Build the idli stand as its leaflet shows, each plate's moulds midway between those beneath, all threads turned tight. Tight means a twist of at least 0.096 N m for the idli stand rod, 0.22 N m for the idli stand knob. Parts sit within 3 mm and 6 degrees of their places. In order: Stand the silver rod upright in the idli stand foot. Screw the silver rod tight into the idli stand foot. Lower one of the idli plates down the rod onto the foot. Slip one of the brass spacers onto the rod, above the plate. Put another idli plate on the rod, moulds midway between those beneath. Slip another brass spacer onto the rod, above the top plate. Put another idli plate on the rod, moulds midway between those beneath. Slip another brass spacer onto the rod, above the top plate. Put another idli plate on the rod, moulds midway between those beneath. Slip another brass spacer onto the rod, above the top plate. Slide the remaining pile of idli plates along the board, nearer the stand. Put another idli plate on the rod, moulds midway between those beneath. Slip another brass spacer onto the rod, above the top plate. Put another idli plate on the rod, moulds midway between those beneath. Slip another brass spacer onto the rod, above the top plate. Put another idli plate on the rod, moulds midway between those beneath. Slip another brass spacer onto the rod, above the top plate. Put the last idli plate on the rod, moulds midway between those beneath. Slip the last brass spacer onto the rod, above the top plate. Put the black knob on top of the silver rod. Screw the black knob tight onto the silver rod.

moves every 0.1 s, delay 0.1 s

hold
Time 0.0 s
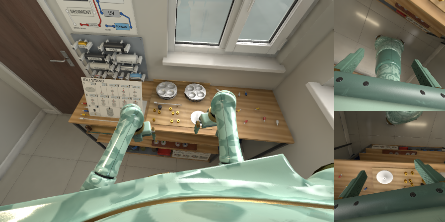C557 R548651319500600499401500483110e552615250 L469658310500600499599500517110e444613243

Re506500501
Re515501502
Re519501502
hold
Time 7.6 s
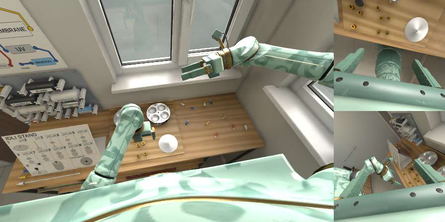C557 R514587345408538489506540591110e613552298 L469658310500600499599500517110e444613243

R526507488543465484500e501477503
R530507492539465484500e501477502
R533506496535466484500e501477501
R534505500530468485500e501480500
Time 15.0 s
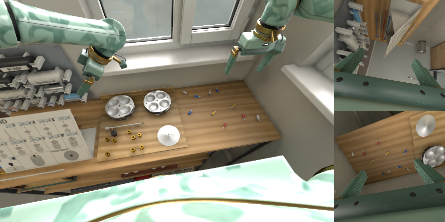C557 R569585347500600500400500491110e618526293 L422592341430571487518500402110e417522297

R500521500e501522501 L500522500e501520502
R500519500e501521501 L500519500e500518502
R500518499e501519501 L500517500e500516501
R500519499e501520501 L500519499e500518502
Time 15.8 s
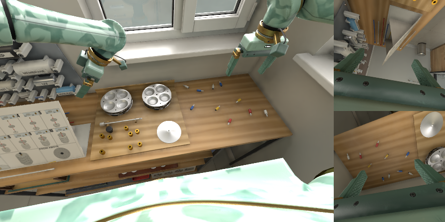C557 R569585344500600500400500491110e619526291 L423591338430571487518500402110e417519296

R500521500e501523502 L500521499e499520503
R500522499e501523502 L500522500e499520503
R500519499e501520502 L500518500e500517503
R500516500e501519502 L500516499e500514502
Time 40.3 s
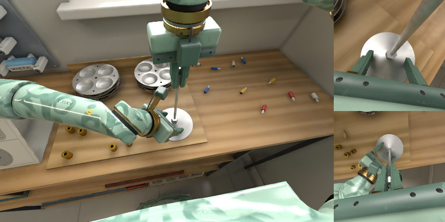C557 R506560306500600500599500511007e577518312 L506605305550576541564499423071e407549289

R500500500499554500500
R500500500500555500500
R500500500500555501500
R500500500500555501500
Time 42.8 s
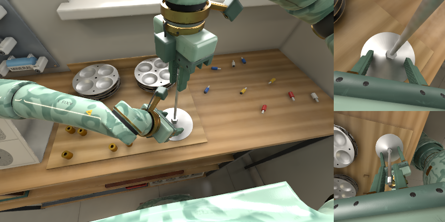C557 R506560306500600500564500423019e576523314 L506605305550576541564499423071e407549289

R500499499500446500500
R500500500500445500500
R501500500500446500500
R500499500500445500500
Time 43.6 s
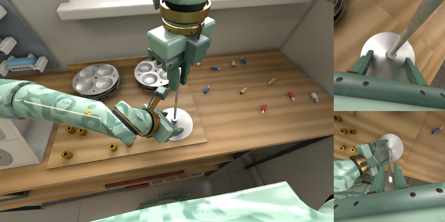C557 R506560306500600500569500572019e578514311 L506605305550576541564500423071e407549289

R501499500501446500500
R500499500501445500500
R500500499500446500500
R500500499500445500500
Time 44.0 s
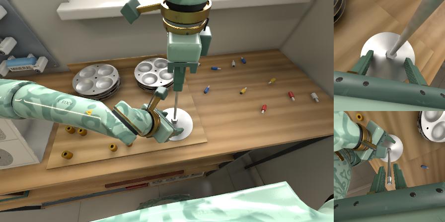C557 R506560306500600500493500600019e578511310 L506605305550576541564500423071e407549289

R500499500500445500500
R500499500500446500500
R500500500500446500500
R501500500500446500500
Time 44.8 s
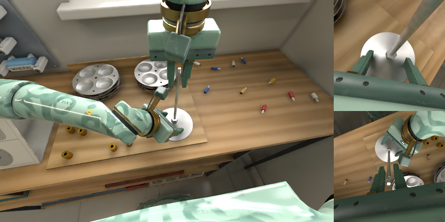C557 R506560306500600500401500483019e578506308 L506605305550576541564500423071e407549289

R501500500500496500500
hold
R500499499500500500480
hold
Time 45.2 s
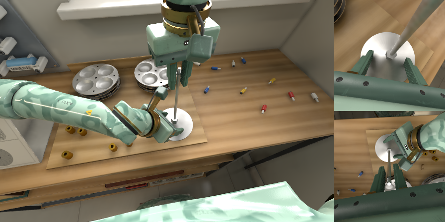C557 R506560306500600500406500465019e579505307 L506605305550576541564499423071e407549289

hold
hold
R499500500500513500500
R499500500500535500500
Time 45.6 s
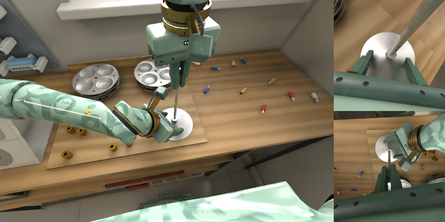C557 R506560306500600500406500465007e579505307 L506605305550576541564499423071e407549289

R500500500500550501500
R500500500500555501500
R499500500500554500500
R499500500500554500500
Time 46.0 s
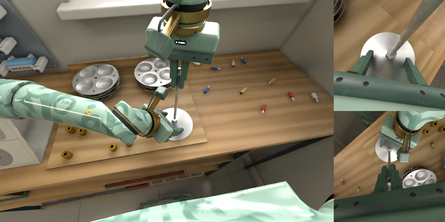C557 R506560306500600500405500531007e579507308 L506605305550576541564500423071e407549289

R500500500500554501500e500510504
R500500500500555501500
R500500500500555501500
R500500500500555500500
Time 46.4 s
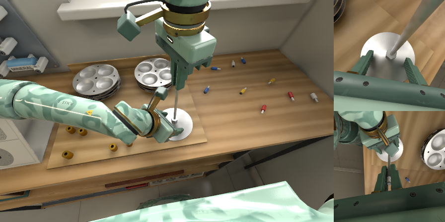C557 R506561306500600500459500591007e578510310 L506605306550576541564500423071e407549289

R500500500500555500500
R500500499500555501500
R500500500500555501500
R500500500500555500500
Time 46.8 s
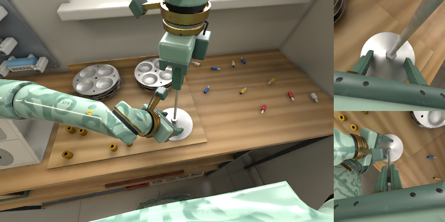C557 R506561306500600500540500592007e578513311 L506605306550576541564499423071e407549289

R500500500500555500500
R500500499500555500500
R500500499500554500500
R500500500500554501500e498514504
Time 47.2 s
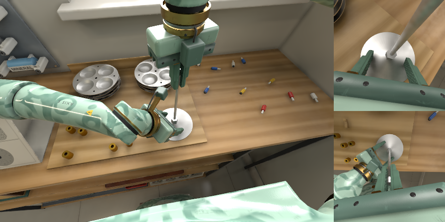C557 R506561306500600500595500531007e577517312 L506605306550576541564499423071e407549289

R500500500500555501500
R499500500499554501500
R499500499499555501500
R500500499500555501500
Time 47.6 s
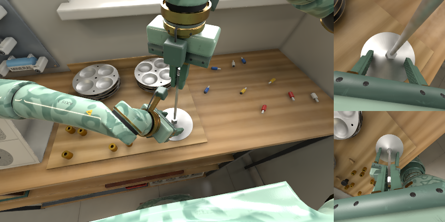C557 R506561306500600500587500451007e576521313 L506605305550576541564500423071e407549289

R500500500500555500500
R500500500500555501500
R500500500500555501500
R499500500500554501500
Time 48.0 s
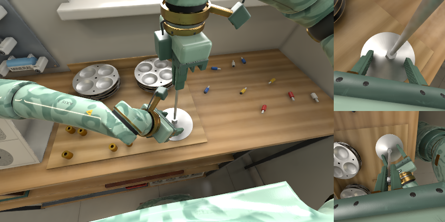C557 R506561306500600500521500402008e575526314 L506605306550576541564500423071e407549289

R500500500500542501500
R500500500500519501500
hold
R500500500500500500500
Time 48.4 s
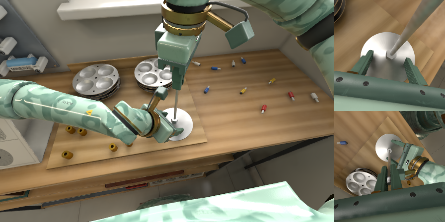C557 R506561306500600500463500407007e574530315 L506605306550576541564500423071e407549289

hold
R500500500500500500512
hold
hold
hold
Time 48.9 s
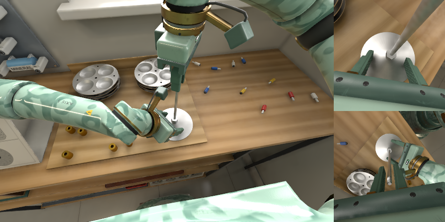C557 R506561306500600500463500407019e574530315 L506605306550576541564499423071e407549289

R500499499500487500500e500500500
R500499499500465500500
R500500500500450500500
R500500500500446500500
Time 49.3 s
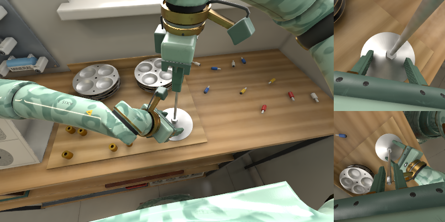C557 R506561306500600500487500401019e574529315 L506605306550576541564499423071e407549289

R500499499501446500500
R500499500501446500500
R501499500500446500500
R501500500500446500500
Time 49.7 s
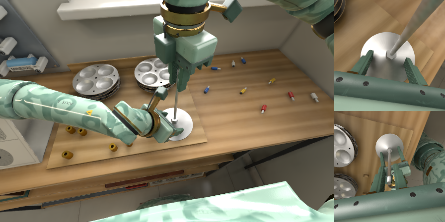C557 R506561306500600500565500424019e576523314 L506605306550576541564500423071e407549289

R500500499500445500500
R500499499500445500500
R500499500500445500500
R500499500500446500500
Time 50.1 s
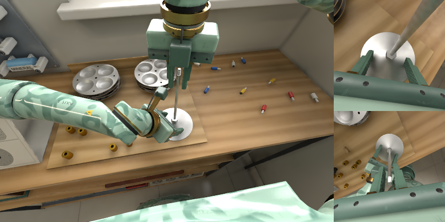C557 R506561306500600500600500497019e577518312 L506605306550576541564499423071e407549289

R500500500500445500500e503494498
R500500500500445501500
R500500499500446501500
R500499499501446500500
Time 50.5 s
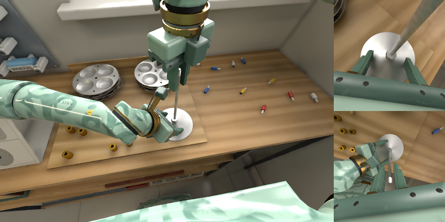C557 R506561306500600500569500572019e578515311 L506605306550576541564500423071e407549289

R501499500501445500500
R501499500500445500500
R500500500500445500500
R500500500500446500500
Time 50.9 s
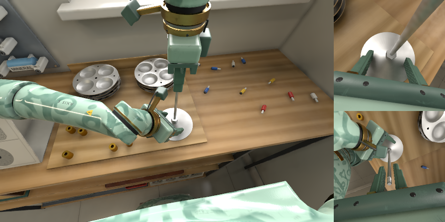C557 R506561306500600500492500600019e578511310 L506605306550576541564499423071e407549289

R500499499500446500500
R500499499500446500500
R500500500500446500500
R500500500500445500500
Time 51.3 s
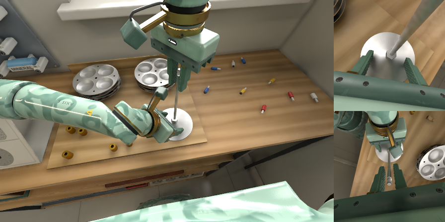C557 R506561306500600500421500562019e578508309 L506605306550576541564500423071e407549289

R500499500500446500500
R500499499500445500500
R500500500500458500500
R501500500500480500500
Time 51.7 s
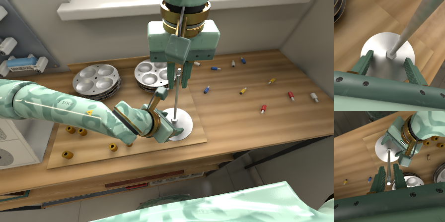C557 R506561306500600500402500482019e578506308 L506605306550576541564499423071e407549289

hold
hold
R500500499500501500480
hold
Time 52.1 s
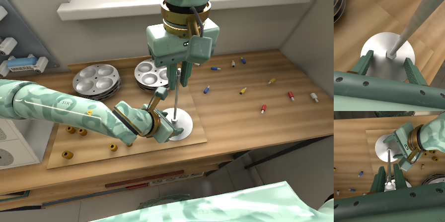C557 R506561306500600500406500465019e579505308 L506605306550576541564499423071e407549289

hold
hold
R499499500500512500500
R499500500500534500500
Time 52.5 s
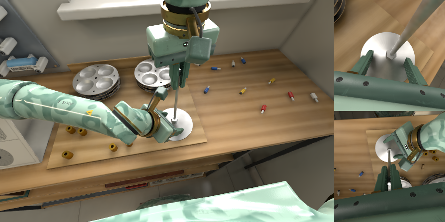C557 R506561306500600500406500466007e579505308 L506605306550576541564499423071e407549289

R500500500500550500500
R500500500500554501500
R500500499500555501500
R499500500500555500500
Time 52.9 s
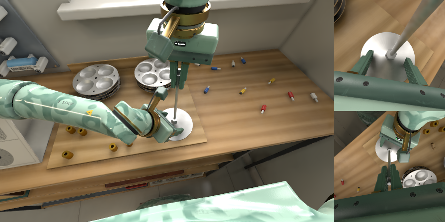C557 R506561306500600500405500530007e579507308 L506605306550576541564500423071e407549289

R499500500500555500500e500509504
R500500500500554501500
R500500500500555501500
R499500499500555501500
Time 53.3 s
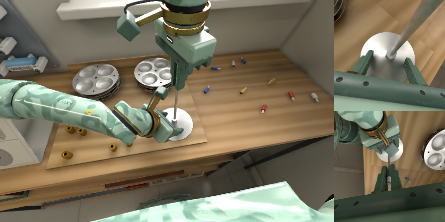C557 R506561306500600500458500591007e578509309 L506605305550576541564499423071e407549289

R499500500500554501500
R500500500500554500500
R500500500500555500500
R500500500500555500500
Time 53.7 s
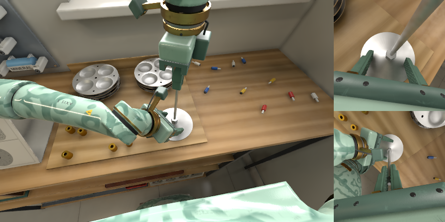C557 R506561306500600500540500592007e578512310 L506605305550576541564500423071e407549289

R500500500500556500500
R500500500500555501500
R500500500500554501500e498514504
R500500500500554500500
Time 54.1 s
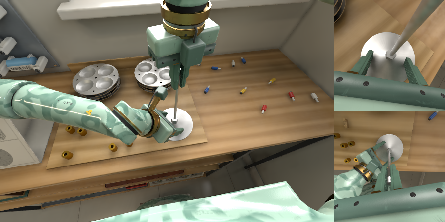C557 R506561306500600500595500531007e578516312 L506605305550576541564500423071e407549289

R499500500499554501500
R499500499499554501500
R500500499500555501500
R500500500500554501500
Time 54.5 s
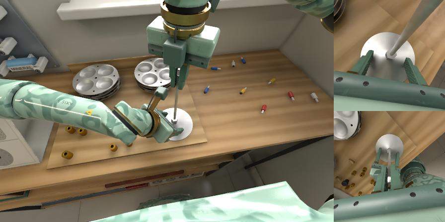C557 R506561306500600500587500450007e576521313 L506605306550576541564500423071e407549289

R500500500499554501500
R500500500500554501500
R500500500500554500500
R500500500500554501500
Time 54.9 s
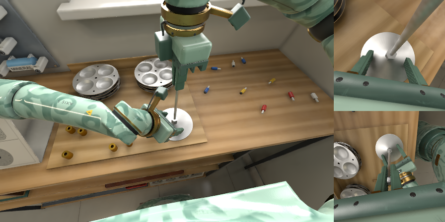C557 R506561306500600500521500402007e575526314 L506605306550576541564500423071e407549289

R500500500500542501500
R499500500500520501500
hold
R500500500
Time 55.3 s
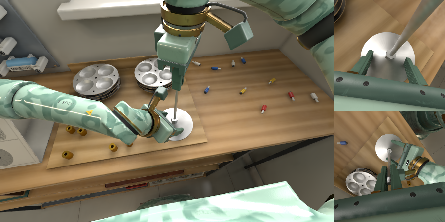C557 R506561306500600500463500407007e574530315 L506605306550576541564500423071e407549289

hold
R500500500500499500513
hold
hold
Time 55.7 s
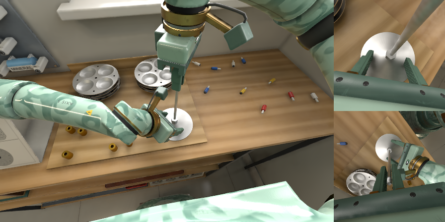C557 R506561306500600500463500407021e574530315 L506605306550576541564500423071e407549289

R500499499
R500499499500488500500
R500499500500466500500e502495499
R500500500500450500500
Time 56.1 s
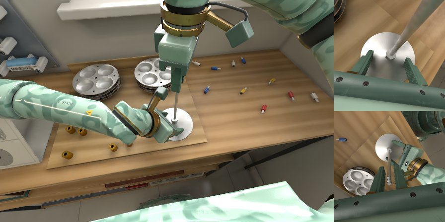C557 R506561306500600500478500403020e574529315 L506605306550576541564499423071e407549289

R500500499500446500500
R500499499501446500500
R501499500501445500500
R501500500500445500500
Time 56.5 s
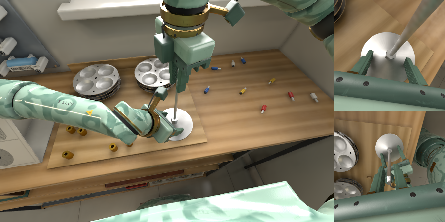C557 R506561306500600500556500417020e575525314 L506605306550576541564499423071e407549289

R500500500500446500500
R500499500500446500500
R500499499500445500500
R500499499500446500500
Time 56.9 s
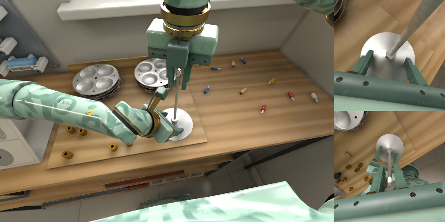C557 R506561306500600500599500486020e577519313 L506605306550576541564499423071e407549289

R500499500500445500500
R500500500500446501500
R500500500500445501500
R500499499500445500500
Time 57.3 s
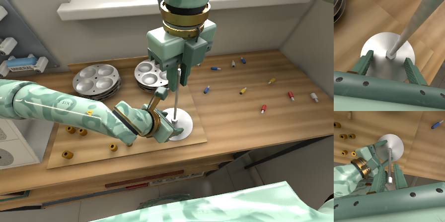C557 R506561306500600500576500564020e578515311 L506605306550576541564499423071e407549289

R500499500501445500500
R500500500501446500500
R501500500500446500500
R500499499500446500500
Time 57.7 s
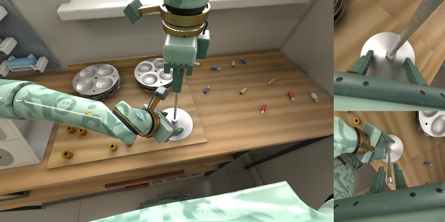C557 R506561306500600500503500600020e578511310 L506605306550576541564499423071e407549289

R500499499500446500500
R500500500500445500500
R500500500500446500500
R500499500500445500500
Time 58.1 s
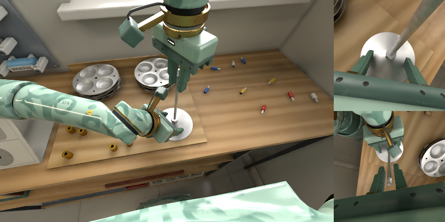C557 R506561306500600500428500569020e578508309 L506605306550576541564499423071e407549289

R500499500500445500500
R501500499500445500500
R500500499500445500500
R500500500500458500500
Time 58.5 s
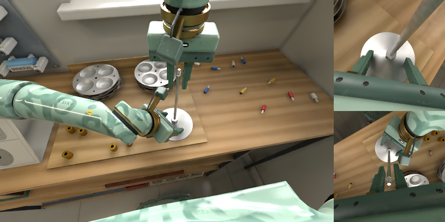C557 R506561306500600500400500493020e579506308 L506605306550576541564499423071e407549289

R500499500500480500500
hold
hold
R500500500500501500480
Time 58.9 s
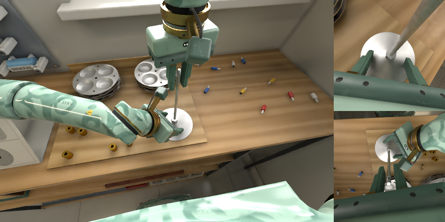C557 R506561306500600500406500465020e578505307 L506605306550576541564499423071e407549289

hold
hold
hold
R500500499500512500500
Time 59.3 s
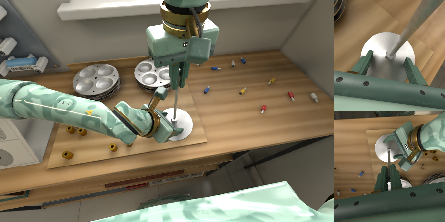C557 R506561306500600500406500466007e578505307 L506605306550576541564499423071e407549289

R500500499500534500500
R500500499500550500500
R500500499500555501500e499510504
R499500499500555501500
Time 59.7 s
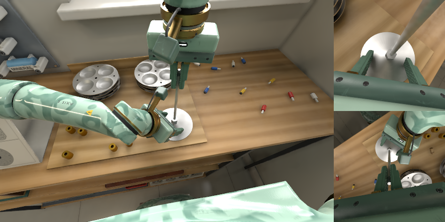C557 R506561306500600500402500519007e578506308 L506605306550576541564499423071e407549289

R499500499500556501500
R499500499500555501500
R499500500500554501500
R499500500500555501500
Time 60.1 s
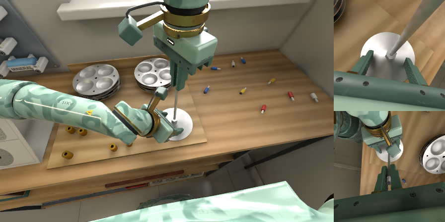C557 R506561306500600500449500586007e578509309 L506605306550576541564500423071e407549289

R499500499500555501500
R499500500500556501500
R499500500500555501500
R499500500500556501500
